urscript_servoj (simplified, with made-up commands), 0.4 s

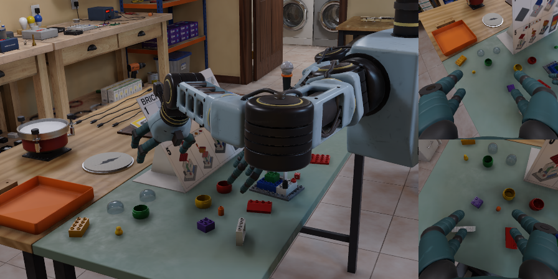R joints 77 1 -98 108 -140 80 -9, 376 148 133, 49 29 -82, 52 -85 1, 79, tips 19 -47 131, 19 47 131, -19 48 131, -19 -47 131. L joints 79 109 -79 134 -93 45 -82, 441 348 255, 65 -24 -73, -34 -94 1, 85, tips 19 51 131, 19 -50 131, -19 -50 131, -19 50 131. Torso joints 701. Base. Camera -382 1065 669, 64 -68 -35, -74 -67 -4
right: servoj([1.3354, 0.0236, -1.7129, 1.8931, -2.4497, 1.3983, -0.1529])
right: rq_move(76)
right: set_thumb([0.019, -0.047, 0.131])
right: set_index([0.019, 0.047, 0.131])
right: set_middle([-0.019, 0.048, 0.131])
right: set_ring([-0.019, -0.047, 0.131])
left: servoj([1.3709, 1.8983, -1.3721, 2.3431, -1.6158, 0.7786, -1.4254])
left: rq_move(61)
left: set_thumb([0.019, 0.051, 0.131])
left: set_index([0.019, -0.050, 0.131])
left: set_middle([-0.019, -0.050, 0.131])
left: set_ring([-0.019, 0.050, 0.131])
set_torso([0.701])
set_base([0.000, 0.000, 0.0000])

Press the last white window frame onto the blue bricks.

right: servoj([1.2756, -0.1880, -1.7519, 1.6977, -2.4651, 1.3757, -0.1438])
right: rq_move(75)
right: set_ring([-0.019, -0.048, 0.131])
left: servoj([1.3725, 1.9192, -1.3655, 2.3297, -1.6051, 0.7757, -1.4350])
left: set_index([0.019, -0.051, 0.131])
